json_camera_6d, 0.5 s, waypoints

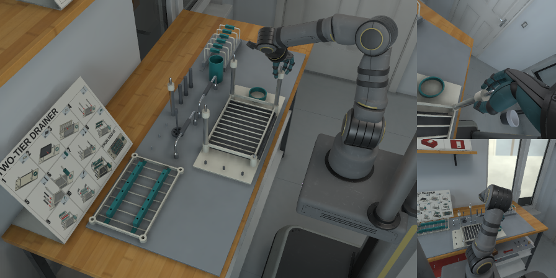R 248 -226 1478, -1 67 74, 77 -47 44, 30, tips 14 18 105, 20 60 105, 5 61 106. Base. Camera 1141, 0 -67 -74
{"arm": {"position": [0.248, -0.226, 1.478], "rotation": [-0.643, -0.572, 0.509, 0.766, -0.472, 0.437], "gripper": 0.030, "thumb": [0.014, 0.018, 0.105], "index": [0.020, 0.060, 0.105], "middle": [0.005, 0.061, 0.106]}, "base": [0.000, 0.000, 0.000]}

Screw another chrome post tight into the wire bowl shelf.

{"arm": {"position": [0.248, -0.225, 1.477], "rotation": [-0.980, -0.150, 0.131, 0.199, -0.724, 0.660], "gripper": 0.031, "thumb": [0.013, 0.017, 0.105], "index": [0.020, 0.060, 0.105], "middle": [0.005, 0.062, 0.106]}, "base": [0.000, 0.000, 0.000]}
